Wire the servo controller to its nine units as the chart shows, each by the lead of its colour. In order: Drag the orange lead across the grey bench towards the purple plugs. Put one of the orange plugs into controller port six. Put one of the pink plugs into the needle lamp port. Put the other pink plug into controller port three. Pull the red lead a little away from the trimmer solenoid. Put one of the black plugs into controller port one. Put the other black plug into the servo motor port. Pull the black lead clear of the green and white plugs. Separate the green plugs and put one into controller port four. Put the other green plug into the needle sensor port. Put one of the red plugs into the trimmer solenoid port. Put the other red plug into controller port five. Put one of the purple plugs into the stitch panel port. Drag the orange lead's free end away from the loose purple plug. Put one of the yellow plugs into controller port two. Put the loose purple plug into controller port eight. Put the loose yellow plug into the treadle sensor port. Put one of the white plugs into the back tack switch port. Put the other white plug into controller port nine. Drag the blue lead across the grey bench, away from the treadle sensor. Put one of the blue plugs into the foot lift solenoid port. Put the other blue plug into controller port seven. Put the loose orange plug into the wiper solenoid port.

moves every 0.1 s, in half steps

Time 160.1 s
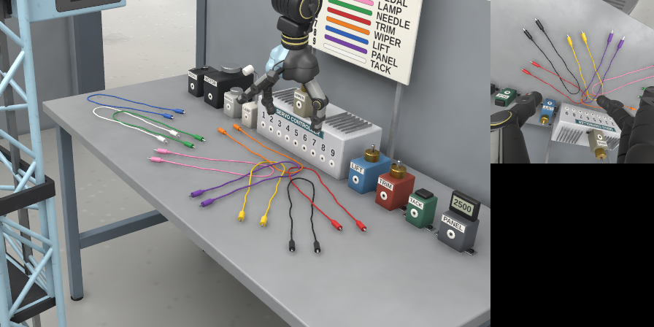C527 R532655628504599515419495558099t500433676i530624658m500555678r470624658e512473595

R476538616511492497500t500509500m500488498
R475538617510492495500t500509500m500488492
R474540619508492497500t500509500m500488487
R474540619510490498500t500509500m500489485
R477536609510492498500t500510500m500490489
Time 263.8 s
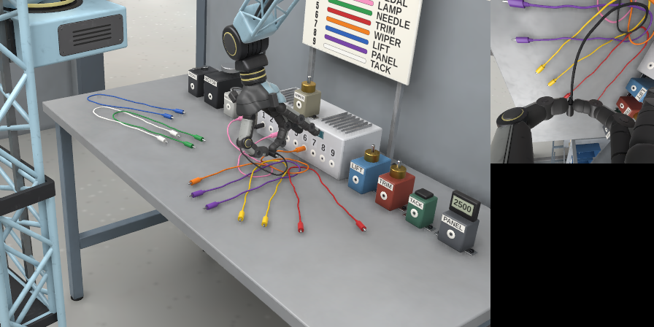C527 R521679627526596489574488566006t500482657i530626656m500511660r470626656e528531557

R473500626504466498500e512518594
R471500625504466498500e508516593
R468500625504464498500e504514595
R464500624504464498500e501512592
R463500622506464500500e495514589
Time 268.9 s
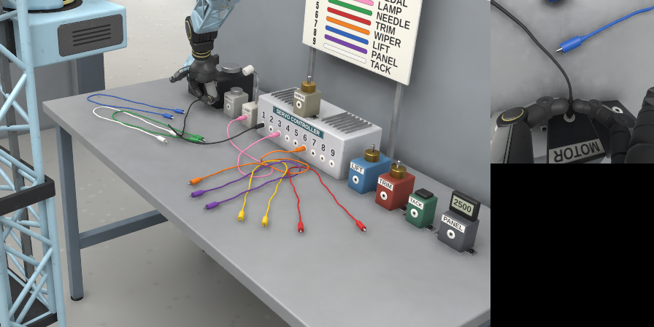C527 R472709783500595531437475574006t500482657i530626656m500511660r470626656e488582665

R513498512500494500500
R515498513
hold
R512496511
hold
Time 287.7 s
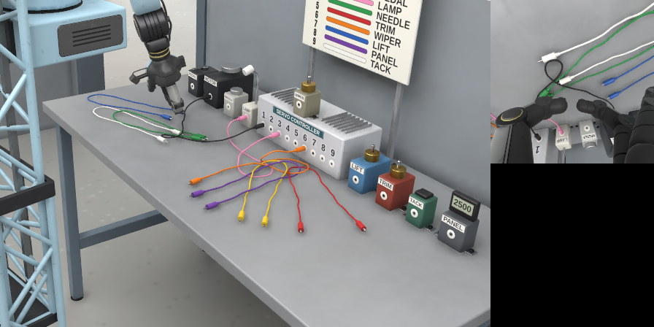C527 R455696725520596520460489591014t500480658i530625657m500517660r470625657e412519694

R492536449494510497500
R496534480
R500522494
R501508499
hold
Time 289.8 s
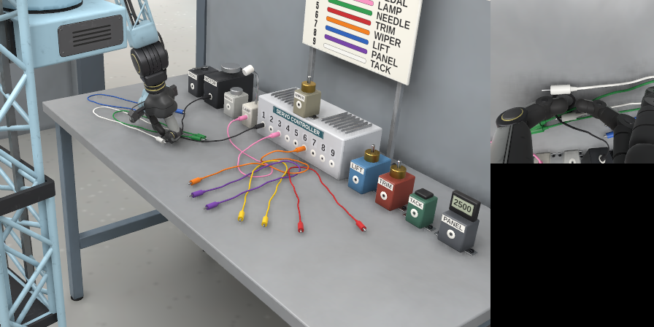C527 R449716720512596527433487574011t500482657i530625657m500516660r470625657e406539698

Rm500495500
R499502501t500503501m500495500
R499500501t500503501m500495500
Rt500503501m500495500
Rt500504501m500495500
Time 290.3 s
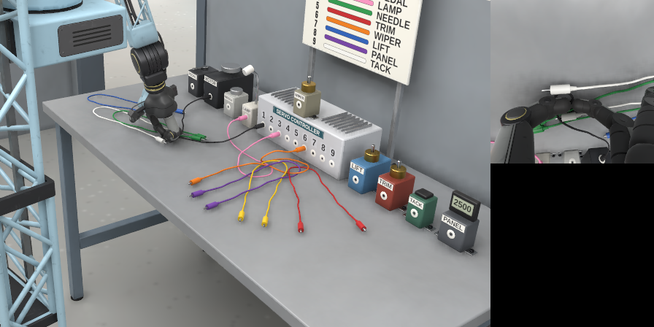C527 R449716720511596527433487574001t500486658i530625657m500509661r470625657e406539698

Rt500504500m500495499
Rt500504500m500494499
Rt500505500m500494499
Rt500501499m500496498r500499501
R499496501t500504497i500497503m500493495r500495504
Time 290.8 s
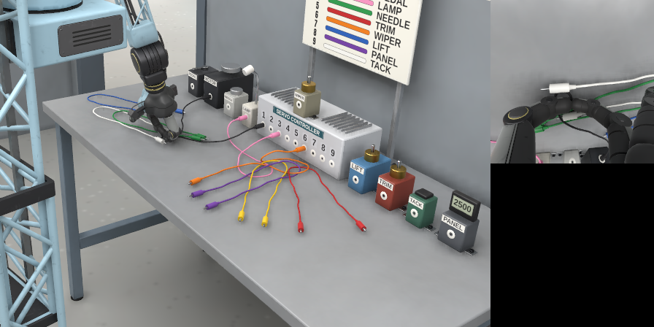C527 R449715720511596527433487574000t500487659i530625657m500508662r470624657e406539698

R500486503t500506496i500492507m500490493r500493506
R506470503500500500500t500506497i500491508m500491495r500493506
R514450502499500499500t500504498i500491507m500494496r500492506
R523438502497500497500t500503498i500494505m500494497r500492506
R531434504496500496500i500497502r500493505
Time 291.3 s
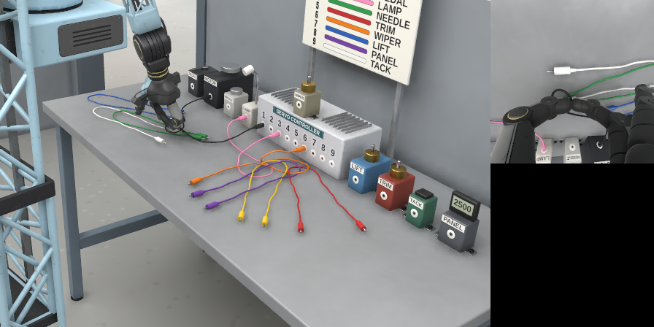C527 R452705721513596526433489574000t500487658i530614666m500507661r470613666e409530697

R540436498496498496500i500497502r500494504
R548440495497498497500t500504498i500498501
R556446489497498497500i500496502m500493496r500496503e553448480
R562456485497496500500t500505497i500495503m500492495r500494503e561456480
R567466482499494501500i500492505m500491495r500494504e568468481
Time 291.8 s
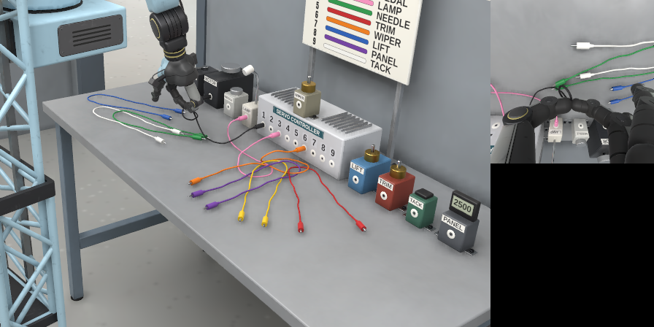C527 R466691719514596524431492572000t500487658i530608669m500507661r470605671e420515692

R573480482500494500500t500506497i500492505m500490494e573482482
R574498480500494500500i500492504r500494503
R574512481500494500500r500497501
R573524485500494500500i500496502r500498501
R567536488500492500500i500495502r500497501
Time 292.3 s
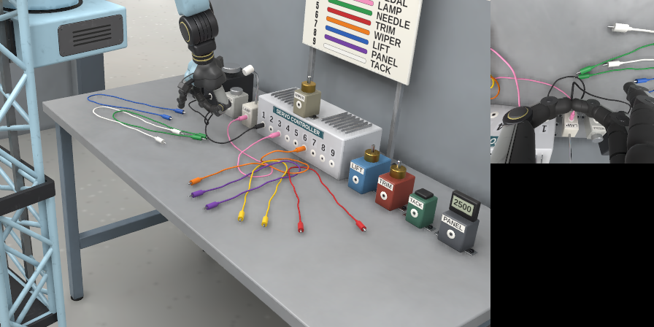C527 R484693714512596525427492567000t500488658i530599674m500507661r470600674e439515688

R561546495500492500500r500496502
R554554503500494500500r500497501
R546556506500494500500r500497501
R537550507500494500500
R527540506
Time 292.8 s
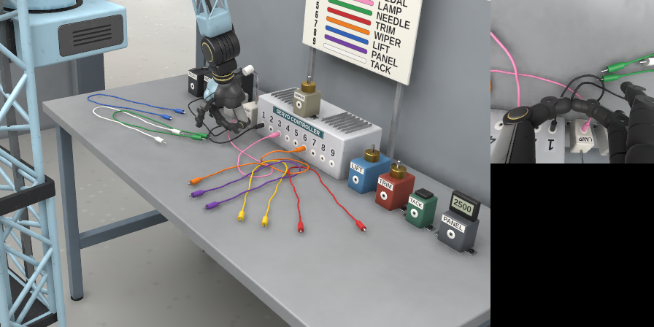C527 R497706715510596525423492563000t500487658i530595676m500507661r470595676e455528687

R517528505
R510516501501498499500t500505497m500491495
R506506503t500504498i500501500m500494496r500501500
Rt500503498i500505498m500494497r500505498
Ri500508496r500508496
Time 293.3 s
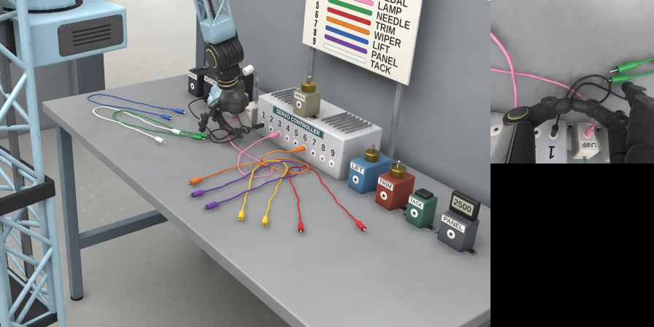C527 R499709716511596526422492562000t500487658i530597675m500507661r470597675e457533687

Ri500508496r500508496
R501498496500506500500i500507496r500507496
R508496491500516500500i500505497r500505497
R518494486500528500500
R526492480501540501500
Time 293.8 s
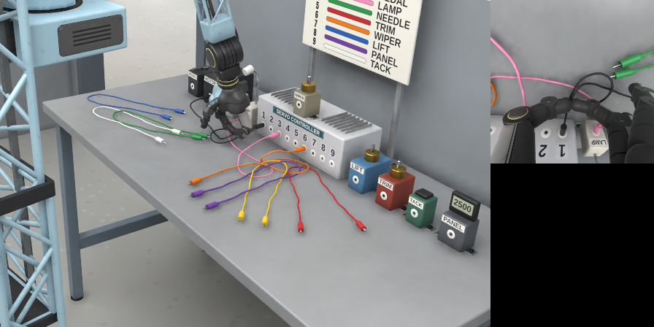C527 R501708714514596524432492573000t500487659i530606670m500507661r470606670e456532687

R526492477500544500500t500504498i500499501m500493496r500499500
R522494482500534500500i500496502m500492495r500496502
R512496489500520500500t500505497i500493504r500494504
R505498494500510500500i500493504m500491495r500494504
Ri500493503r500493504
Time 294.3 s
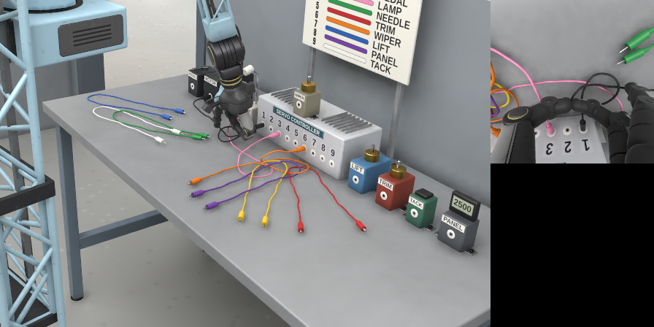C527 R505707710519596521450491586000t500487659i530600674m500507661r470600674e457531686

Rt500504498i500497502m500494497r500496502
Rt500503498i500502499r500502499
Ri500506497m500495497r500506497
Rt500499499i500513492m500501498r500514492
Rt500495499i500519488m500507498r500520487
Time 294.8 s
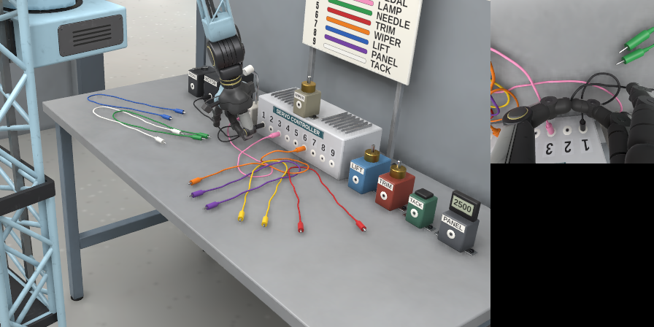C527 R505707710519596521450491586000t500487658i530606670m500508661r470606671e457531686

Rt500493500i500519487m500510499r500520486
Rt500494500i500516488m500510500r500514489
Ri500509493m500505500r500507493
Rm500502500
Rr500504496
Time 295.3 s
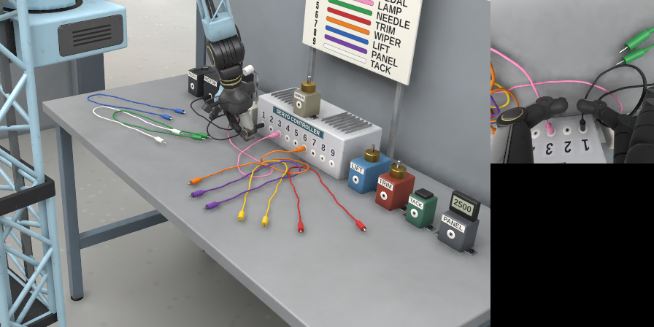C527 R505707710519596521450491586014t500481658i530625657m500517660r470620661e457531686

Rr500503497
R500502500r500503497
R500494500r500503497
R500478500r500503497
R488464505500508500500r500503497
R462456509500522500500
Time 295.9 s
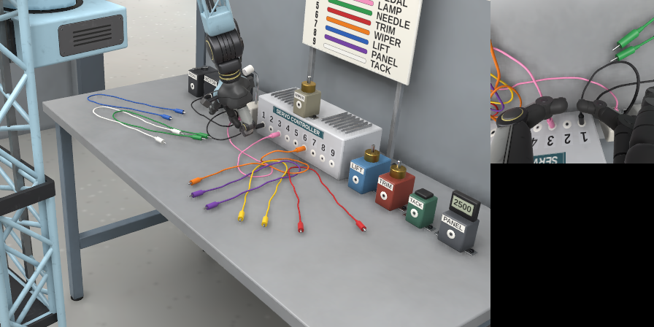C527 R504703711520596520454491588014t500480658i530625657m500517660r470617663e456527686

R436460518500538500500r500503497
R420470523500548500500
R415482523499552499500
R413488524499552499500
R411492525500552500500r500506495
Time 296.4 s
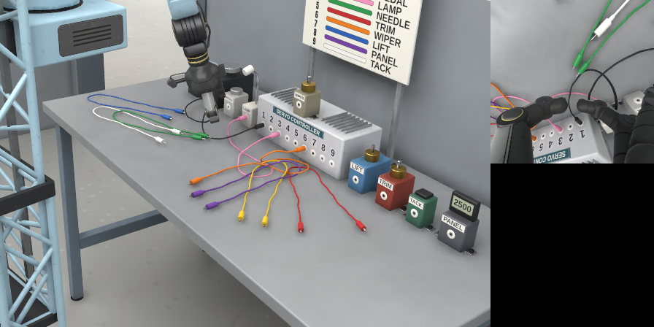C527 R483696716527596510496491600014t500480658i530625657m500518660r470615665e433521692

R411496525500554500500
R419504521500550500500
R432516519499540501500r500505496
R454526512499528501500r500505496
R479528505500514500500r500505496
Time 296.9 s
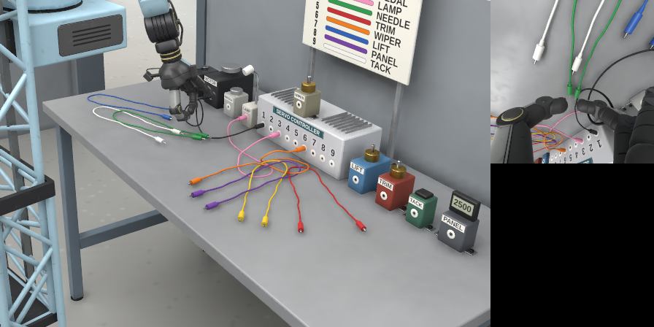C527 R466700721528596499532491594014t500480658i530625657m500518660r470621660e415524695

R493522502r500504496
R499512499r500503497
hold
hold
R510502501500494500500
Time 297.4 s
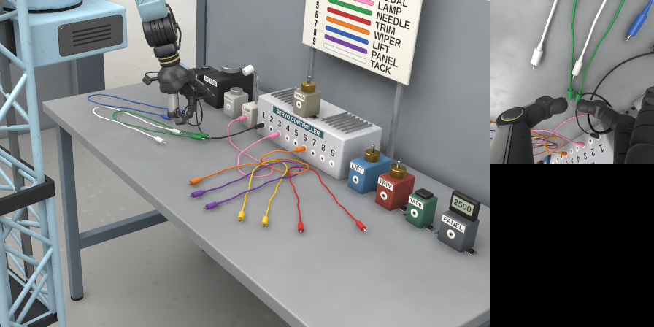C527 R466702721528596500532491594014t500480658i530625657m500518660r470624657e413527696

R520504502500488500500
R537508501500478500500
R550510502500470500500
R557510503500464500500
R562510502500464500500
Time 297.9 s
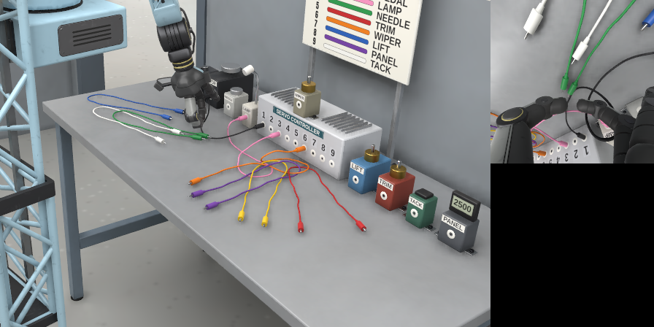C527 R477704722528596506508492599014t500480658i530625657m500518660r470624657e423529696

R564510501500464500500
R562508500500464500500
R555506498500466500500
R547506499501472501500
R534504501501482501500
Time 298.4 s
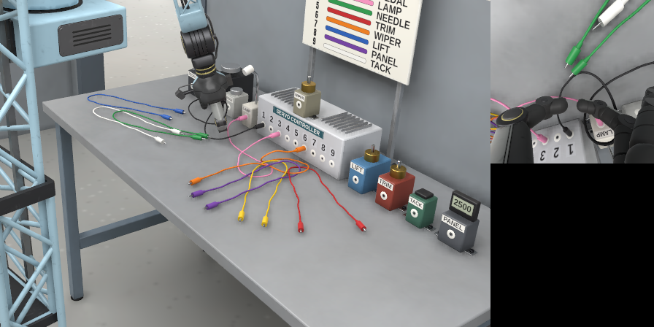C527 R491706722524596514478492597014t500480658i530625657m500518660r470624657e440531692

R524502500500488500500
hold
hold
hold
hold
R490498496500506500500
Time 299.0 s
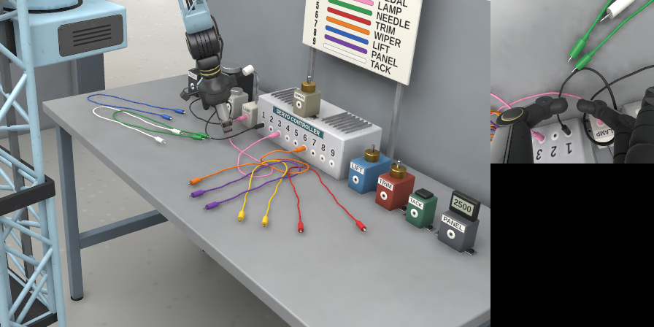C527 R493707722524596514475492596014t500480658i530625657m500518660r470624657e444531691

R474498493500514500500
R453496490500524500500
R436494488500532500500
R426494490500542500500
R423496496500548500500
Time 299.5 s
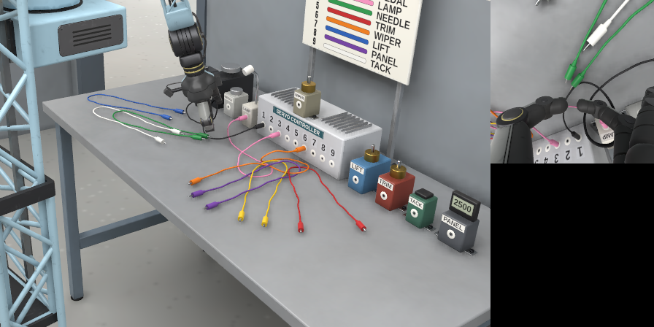C527 R481705719526596509499491600014t500480658i530625657m500518660r470624657e429530695

R432498501500546500500
R442500504499540499500
R461500505499528499500
R473500503500518500500
R489498503
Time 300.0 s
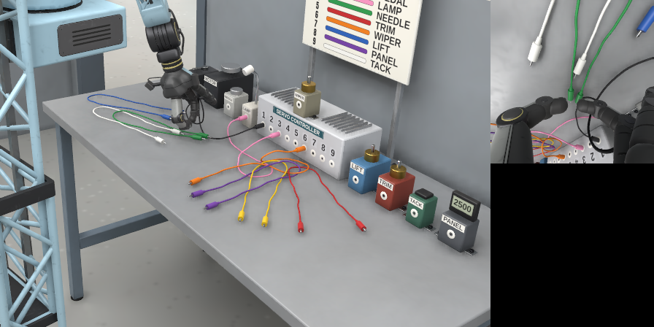C527 R468705720528596500530491595014t500480658i530625657m500518660r470624657e415530697

hold
R500498500499500501500
hold
R501500499500500500500
hold
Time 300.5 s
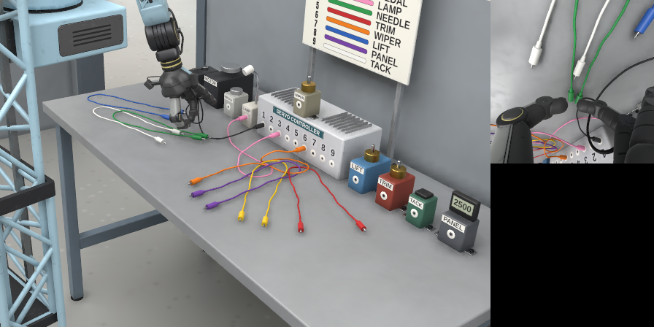C527 R467705720528596499531492595014t500480658i530625657m500518660r470624657e415530697

R500506500504500498500t500499500m500501500
R501518501510500495500
R500534500512500495500
R499544501511500497500
R500544500
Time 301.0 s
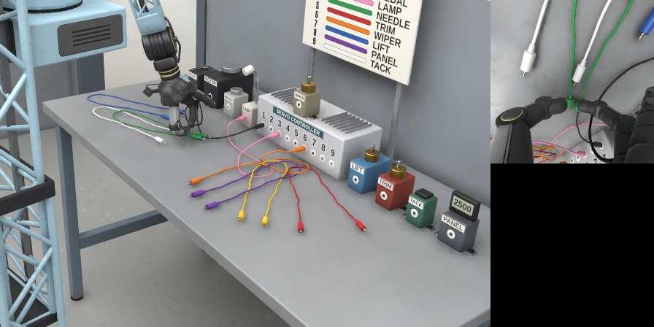C527 R467711720530595506531484594016t500480658i530625657m500518660r470624657e410537698

R501534499
R500518500
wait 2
Rt500499501
hold
R501504499t500503501m500497500
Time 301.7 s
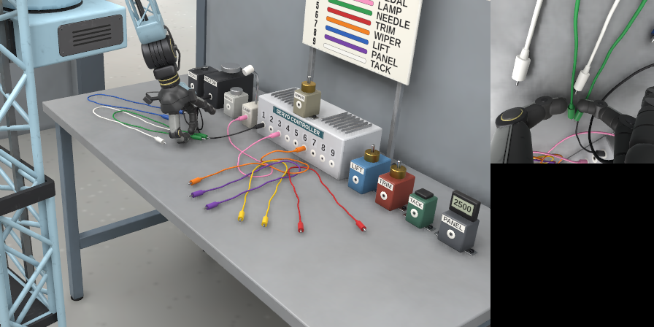C527 R467716721531595507531483594015t500480657i530625657m500518660r470624657e410541699

Rt500504501m500495500
R500504500
R500504500t500503501m500495500
Rt500503501m500495500
Rm500495500
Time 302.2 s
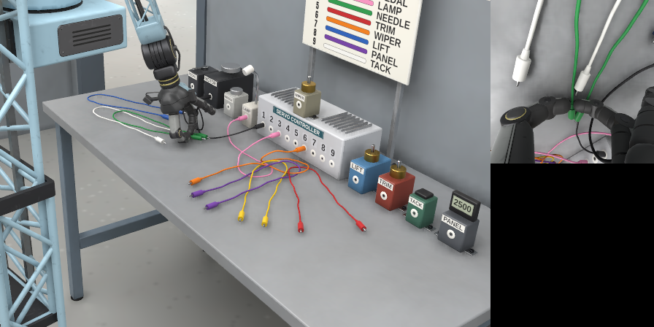C527 R467716720530595507531483594003t500486657i530625657m500511660r470624657e410541699

Rt500503501m500495500
Rt500503501m500495500
Rt500499500m500498499
R500502500t500502499i500498502m500494497r500496503
R500500500t500504498i500493506m500491495r500493506
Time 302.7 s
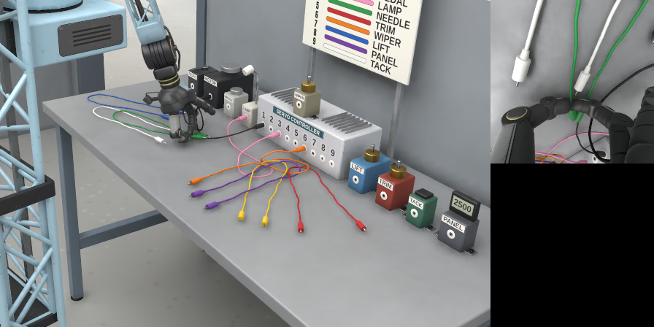C527 R467716720530595507531483594000t500487657i530624658m500509661r470623659e410541699

Ri500491507m500491495r500493506
Ri500491507m500492496r500492506
Rt500502499i500492506m500495497r500492506
Ri500492505m500496497r500492506
Ri500493505r500492505
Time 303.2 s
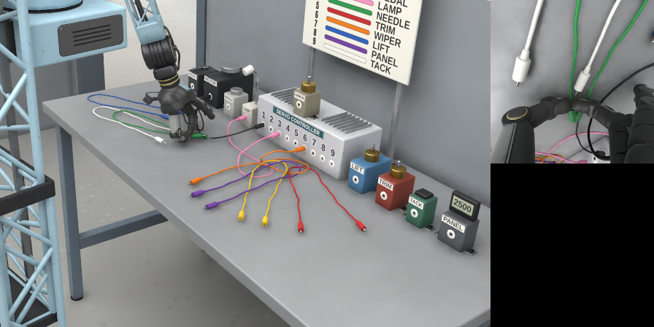C527 R467716720531595507531483594000t500487657i530611668m500509661r470611667e410541699

hold
R501498499i500497502m500496498
R501490499
R501480496499502501500i500499500
R496470483492510503500
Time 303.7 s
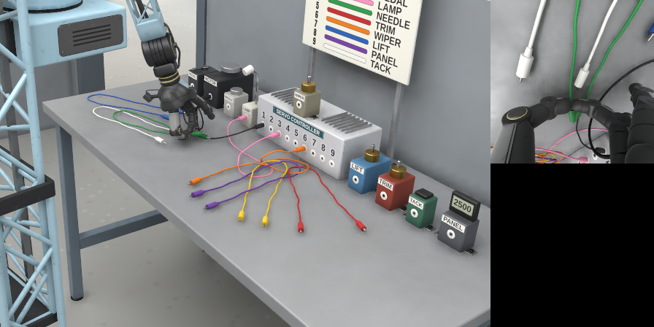C527 R467713719530595505532484593000t500487657i530606670m500509660r470606670e410539698

R494468468488518505500
R488478457489530503500m500495497
R486496450492538503500t500503499i500498501r500499501
R485512457496536502500i500497502m500494497r500497502
R490524469499528501500
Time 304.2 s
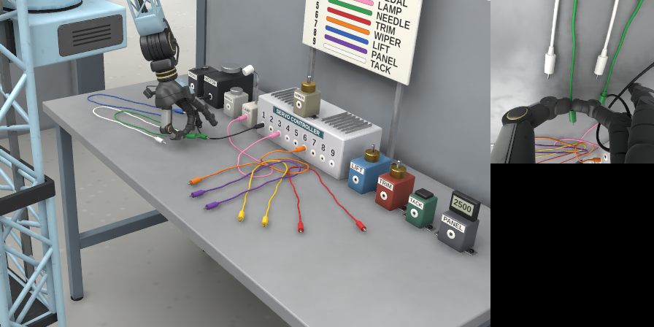C527 R464711708527596491557491582000t500487658i530605671m500509661r470605671e411535698

R493526483500518500500i500497502r500497502
R498520493t500504498i500497502m500493496r500497502
R500510497500502500500i500495502m500492496r500496502
Rt500503498i500494503m500494496r500495502
Rt500504498i500493503m500493496r500495502
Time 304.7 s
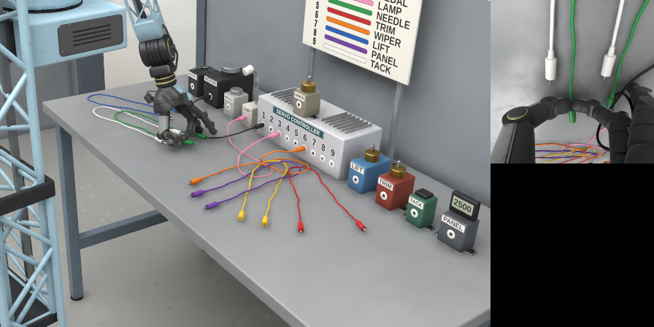C527 R463714707527596490562491578000t500487658i530603672m500508661r470599674e411538698

Ri500492504m500492496r500496502
Rt500505498i500494503m500491495r500497502
R500502497t500503498i500498501m500495496r500503499
Rt500497499i500509495m500503498r500516491
Rt500493500i500519487m500509499r500522486
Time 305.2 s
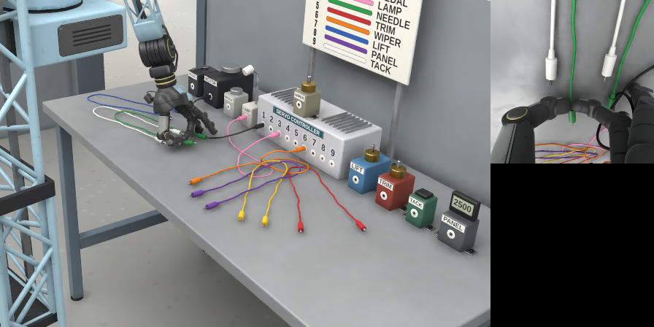C527 R463715707527596490562491578000t500486657i530607670m500509660r470605671e411538698

Rt500492501i500519487m500510500r500520486
Rt500493501i500514490m500509501r500515488
Rt500497500i500507494
Rm500501500
Ri500501499
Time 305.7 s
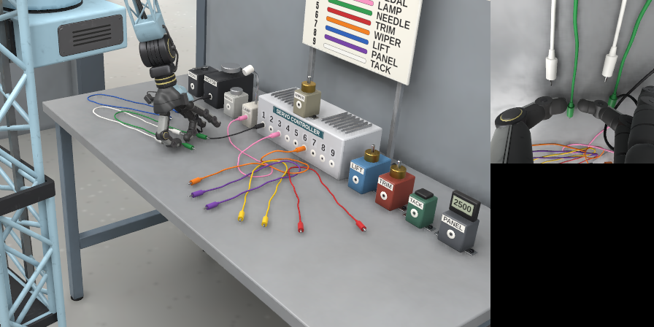C527 R463715707526596490562491578016t500480657i530621660m500519660r470624657e411539698

R500500500i500504496
hold
R500494500i500504496
R503482500i500503498
R517470496500492500500
R532466491500482500500i500503497
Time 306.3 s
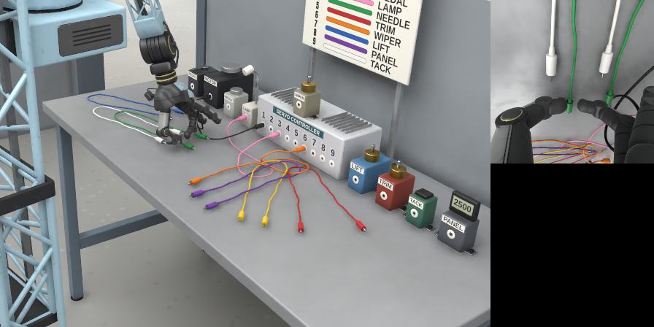C527 R464711707527596490560491580016t500479658i530623658m500518660r470624657e412535698

R550474486500472500500i500501499
R560484481500464500500
R565492478500460500500
R567494477500458500500
R567494477500458500500
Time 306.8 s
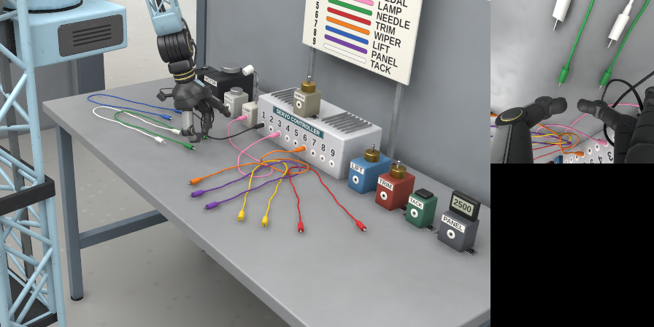C527 R479707702528596499531491595016t500479658i530624657m500518660r470624657e425531696

R567496477500458500500
R565498478500458500500e556502489
R567498477500458500500
R565498475500458500500
R565496475500458500500
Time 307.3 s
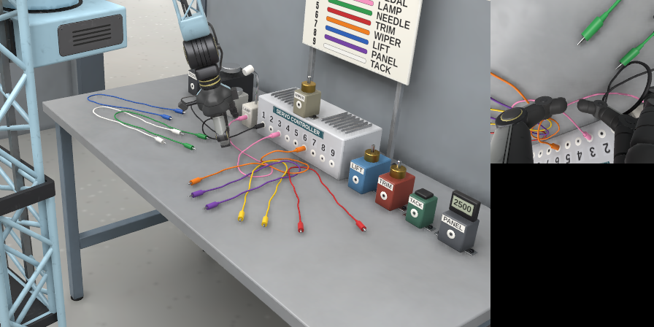C527 R496706697526596510493492599016t500479658i530624657m500518660r470624657e441531692

R557498476500460500500
R548498479500466500500
R536498484500476500500
R526498489500484500500
R514498494
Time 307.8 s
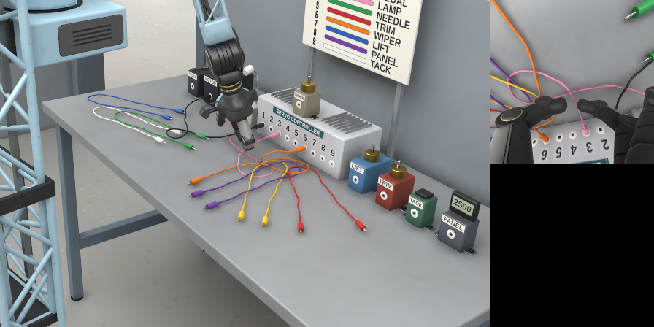C527 R508706692522596516466492594016t500479658i530624657m500518660r470624657e452531688

hold
hold
hold
R489490503500498500500
R474478508500496500500
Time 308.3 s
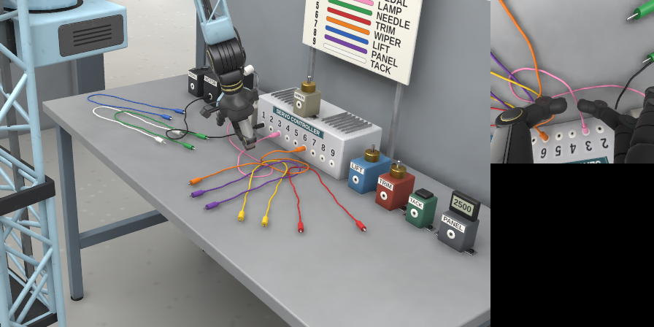C527 R507705692522596517464492593016t500479658i530624657m500518660r470624657e452530688

R449464524500492500500
R428462538500490500500
R416470554500486500500
R413484564500482500500
R412492571500482500500
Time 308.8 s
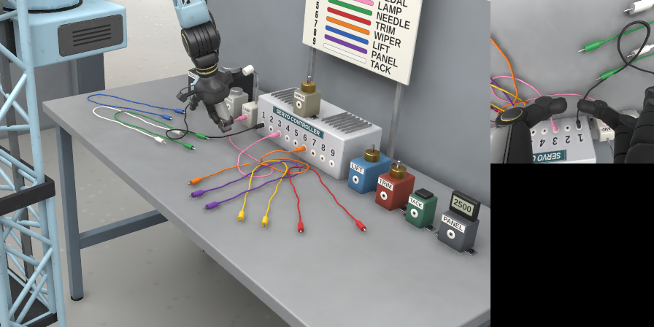C527 R487698705520596520453492588016t500479658i530624657m500518660r470624657e437522691

R416498572500482500500e434496513
R426506565500482500500e447504511
R439514556500484500500e461514511
R461518540501488501500e476516508
R479516524501492501500e489516506
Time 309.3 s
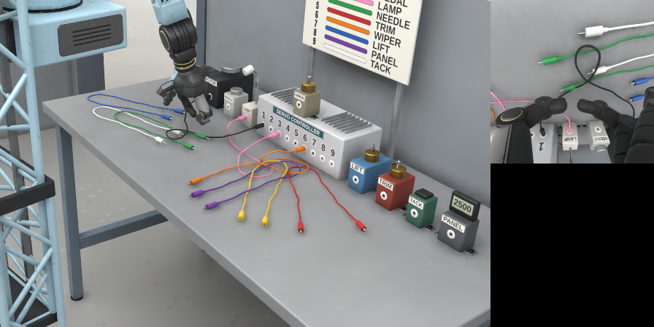C527 R472700719517596522442492581016t500479658i530624657m500518660r470624657e424524694

R491510510e497510503
R497504503500498500500e499506501
hold
hold
R507500498501516501500
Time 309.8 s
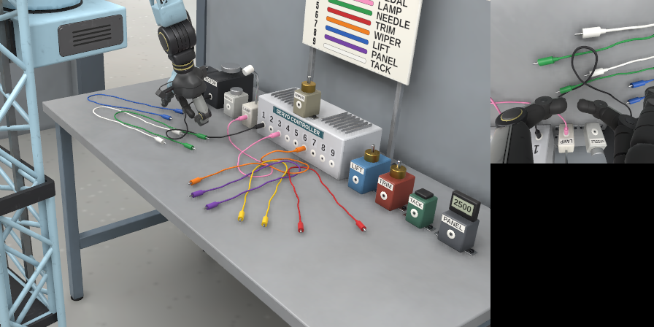C527 R471701720517596522441492581016t500479658i530624657m500518660r470624657e423525695

R514502496501534501500
R521506495501550501500
R525510493501562501500
R526510492503568500500
R526512492503568500500
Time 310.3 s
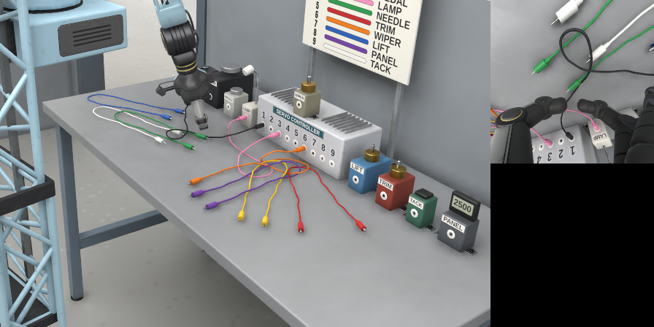C527 R477703718525596513489489599016t500479658i530624657m500518660r470624657e426527695

R524518494503564500500
R524526494503558500500
R514542496501536499500
R504552498501514499500
R499546499
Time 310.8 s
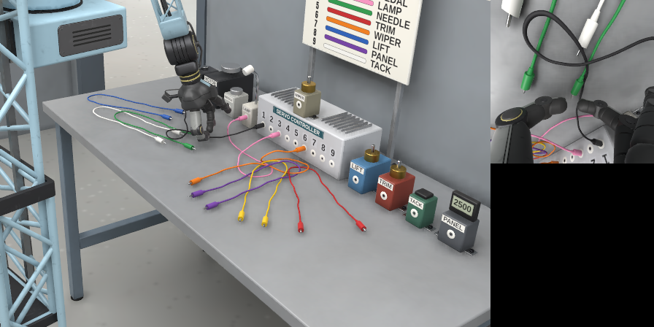C527 R481713717529596505524488596016t500479658i530624657m500518660r470624657e426537696

R501530499
R501514501500498500500
hold
hold
hold
Rt500502501m500498500
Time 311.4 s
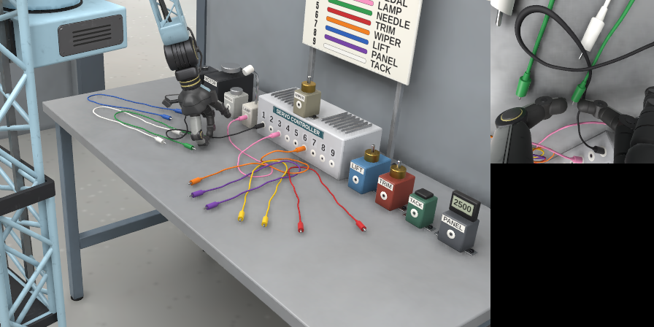C527 R481716717529596505523488597015t500480657i530624657m500518660r470624657e426541697

Rt500504501m500495500
hold
Rt500504500m500495500
Rt500503500m500495500
Rt500503500m500495500
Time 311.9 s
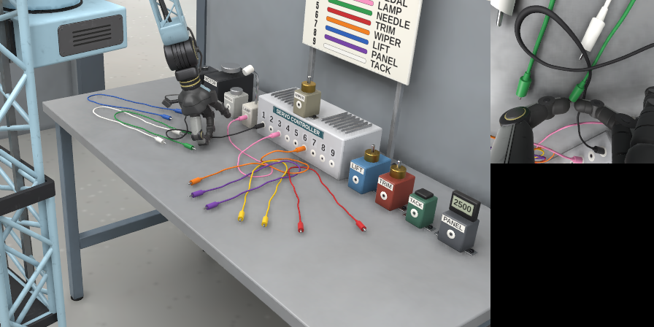C527 R481716717529596505523488597005t500484658i530624657m500513660r470624657e426541697

Rt500503500m500495500
Rt500504501m500495500
Rt500504500m500495500
Rt500499500m500499499
Rt500500499i500499501m500497498r500499501
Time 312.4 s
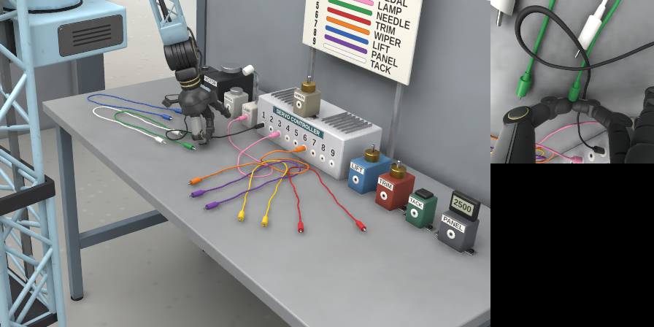C527 R481716717529596505523488597000t500488658i530624657m500508661r470624657e426541697

Rt500501498i500494505m500495496r500497503
Ri500493506r500495505
Rt500502499i500492506m500496498r500493506
R501498499i500492506r500492506
Rt500503499i500492506m500496498r500492506
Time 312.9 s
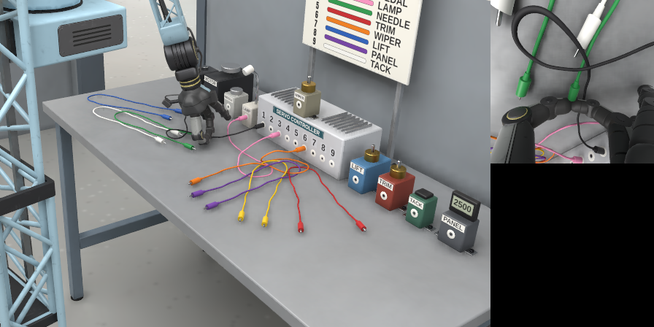C527 R481716717529596505523488597000t500487657i530616664m500506659r470617663e426540697

R500496500i500492505m500495497r500492506
Ri500492505m500495498r500492505
Rt500501499i500492505m500498499r500492505
hold
Ri500498501r500497502
